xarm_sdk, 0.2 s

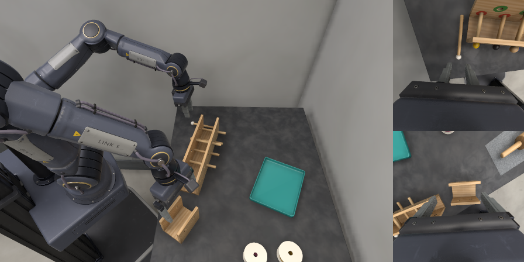R 204 -437 142, 5 -20 -98, -99 -17 -1, 110. L 520 -147 80, 6 -12 -99, -89 -45 0, 32. Camera 33 -700 794, 45 48 -75, 69 -72 -4
right.set_servo_cartesian([204.1, -437.5, 141.6, -179.3, -11.8, -80.6])
right.set_gripper_position(847)
left.set_servo_cartesian([520.0, -146.6, 79.6, 180.0, -7.8, -63.2])
left.set_gripper_position(251)

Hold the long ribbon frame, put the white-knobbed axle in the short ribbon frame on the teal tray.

right.set_servo_cartesian([188.7, -454.1, 132.5, -180.3, -12.2, -80.9])
left.set_servo_cartesian([520.3, -146.2, 79.7, 180.0, -7.9, -63.2])
